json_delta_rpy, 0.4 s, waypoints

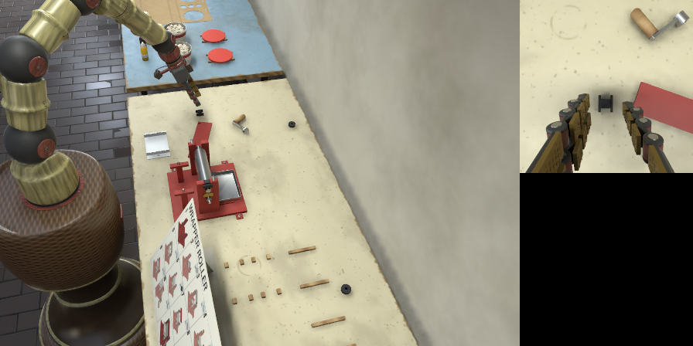R 530 423 95, 34 1 -94, 3 -100 0, 42. Base. Camera 383 -959 1176, 20 64 -74, 97 -26 4

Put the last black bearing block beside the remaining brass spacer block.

{"arm": {"position": {"x": -0.9, "y": 2.4, "z": -60.1}, "rotation": {"roll": 0.0, "pitch": -0.2, "yaw": -2.6}, "grip": 0.33}, "base": {"forward": 0.1, "left": 0.0, "turn_left": 0.0}}
